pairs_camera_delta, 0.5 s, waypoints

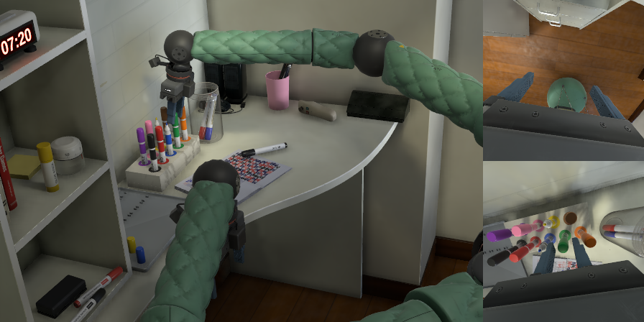R -183 -124 2043, -12 83 55, 38 -47 79, 34. L -32 222 1462, 7 87 48, 44 -46 77, 110. Base. Camera 1768, -7 -87 -49

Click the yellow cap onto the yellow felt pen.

R: position x=-8 y=-10 z=-52 rotation rx=+0.0 ry=+0.1 rz=-0.1 | L: position x=+0 y=+0 z=+0 | base forward=+0 left=+0 turn_left=+0.0
